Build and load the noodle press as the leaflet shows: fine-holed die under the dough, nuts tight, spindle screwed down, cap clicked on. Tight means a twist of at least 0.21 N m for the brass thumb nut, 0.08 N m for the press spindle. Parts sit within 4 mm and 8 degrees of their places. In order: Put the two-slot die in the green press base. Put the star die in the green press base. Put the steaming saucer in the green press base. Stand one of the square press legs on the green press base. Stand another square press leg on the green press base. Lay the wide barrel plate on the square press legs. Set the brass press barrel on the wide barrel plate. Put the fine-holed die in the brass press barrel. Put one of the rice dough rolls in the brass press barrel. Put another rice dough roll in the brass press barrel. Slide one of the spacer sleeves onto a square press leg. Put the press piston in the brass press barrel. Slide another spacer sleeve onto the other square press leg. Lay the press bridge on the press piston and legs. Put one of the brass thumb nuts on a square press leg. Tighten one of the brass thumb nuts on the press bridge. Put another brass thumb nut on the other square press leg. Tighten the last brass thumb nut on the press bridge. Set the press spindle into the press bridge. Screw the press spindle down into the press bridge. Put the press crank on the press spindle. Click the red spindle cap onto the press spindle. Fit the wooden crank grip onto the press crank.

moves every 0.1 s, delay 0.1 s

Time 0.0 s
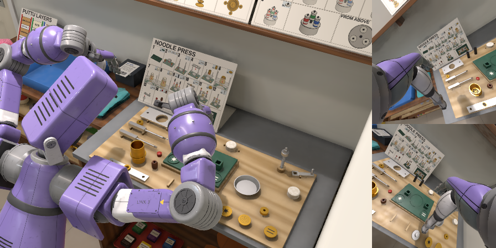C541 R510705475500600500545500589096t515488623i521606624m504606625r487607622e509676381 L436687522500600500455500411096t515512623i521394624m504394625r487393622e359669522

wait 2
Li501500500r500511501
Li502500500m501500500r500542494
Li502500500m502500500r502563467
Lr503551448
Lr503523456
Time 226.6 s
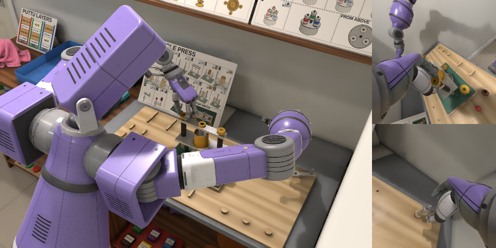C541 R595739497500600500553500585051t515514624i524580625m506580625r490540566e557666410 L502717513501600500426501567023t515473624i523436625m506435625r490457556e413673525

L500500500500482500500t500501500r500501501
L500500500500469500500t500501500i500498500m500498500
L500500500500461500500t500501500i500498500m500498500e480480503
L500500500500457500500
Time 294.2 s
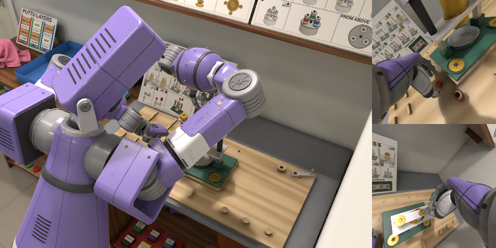C541 R518700503500600500599500514020t517529624i524563625m506565625r490541557e539641438 L478764516500600500426500433044t515483624i524424625m506423625r490460566e397682526

R501500499500533499500
R501500499500518500500
Re496499503
hold
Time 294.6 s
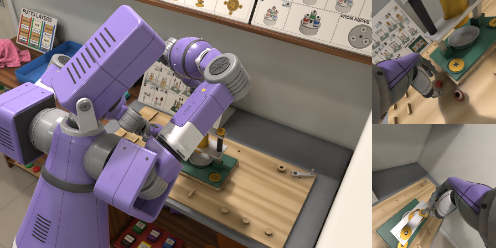C541 R518700503501600500597499474020t516528624i523563625m506565625r490542556e529634447 L478764516500600500426500433044t515483624i524424625m506423625r490460566e397682526

hold
R500500499500500500500
Rt498515495i499494498m500493497r500501500
hold
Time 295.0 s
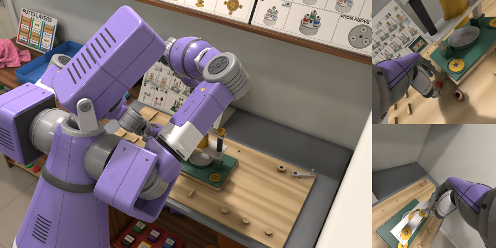C541 R518700503501600500596499474020t516528624i523562625m506565625r490542556e529634447 L478763516500600500426500433044t515483624i524424625m506423625r490460566e397682526

hold
Rt499513497i499495499m500494498
R501500498500498501500t500505499i500498499m500498499
R501500498499490501500t500499500i500501500m500501500
R500500499499480501500t500499500
R500501499500464501500t499499500i500502500m500503500
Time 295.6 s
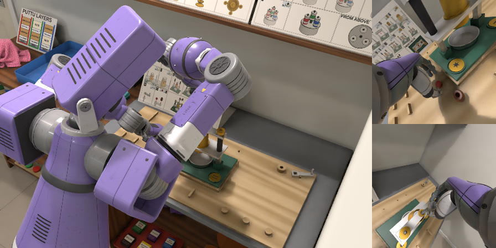C541 R518700503501600500598499482023t516526625i524563625m506565625r490543556e529634446 L478764516500600500426500433044t515483624i524424625m506423625r490460566e397682526

R500501499500450501500t499499500i500502500m500503500e526499466
R499500499500443501500t499499500i500503500m500503500
R498500500500441501500e532509455
R498500500500441501500i500501500
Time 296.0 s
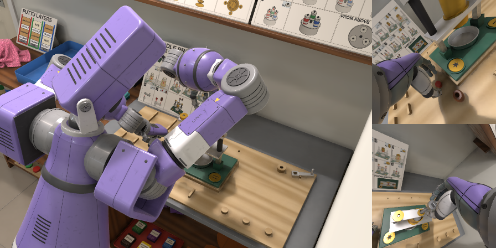C541 R518700503500600500587500549028t515525625i524566625m506569625r490543556e538634434 L478764516500600500426500433044t515483624i524424625m506423625r490460566e397682526

R499500500500442501500i500501500r500498504
R499500500501445501500i500501500r500499505e523522460
R499499500501447501500r500499505
R499499500501449501500i500501500r500499504
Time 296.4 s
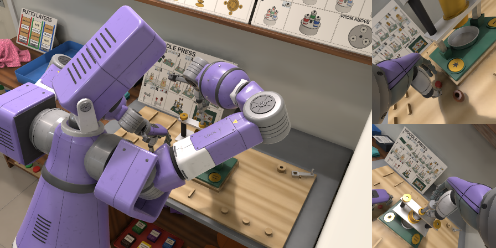C541 R518700503501600499526501597029t515524625i524568625m506569625r490542560e549641417 L478764516500600500426500433044t515483624i524424625m506423625r490460566e397682526

R500499500501452501500r500499504
R500499501502452501500r500499503e509527499
R500499501502452501500r500499503e507537510
R500500500501452501500e504540520
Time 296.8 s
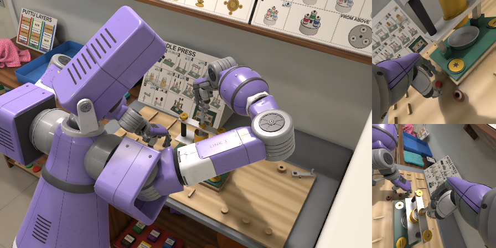C541 R518700503501600499458501591029t515524625i524569625m506569625r490540565e554650412 L478764516500600500426500433044t515483624i524424625m506423625r490460566e397682526

R500500500500457501500r500500501
R500500500500466501500
R500499501501480501500
hold
